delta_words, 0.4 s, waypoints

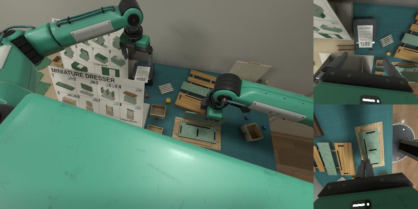R 212 571 246, 1 100 0, -21 0 -98, 5. L -87 492 494, 0 100 0, 95 0 -32, 110. Base. Camera 724, 0 89 46, 100 0 0

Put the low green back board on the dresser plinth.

R left 1 down 27 near 3 tipaway 0 close 5 L right 0 tipaway 0 B500500500
